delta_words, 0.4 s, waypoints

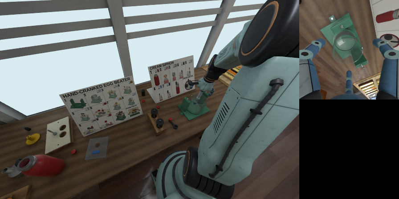R 332 496 461, 4 99 15, 53 -14 84, 129, tips 0 -72 147, 63 36 147, -63 36 146. Base. Head -25 50. Camera 666, 0 77 64, 100 0 0

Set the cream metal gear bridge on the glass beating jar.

R left 102 up 41 near 18 tipaway 21 ccw 11 tipright 5 close 28t500512500i487492500m514492500 E501500
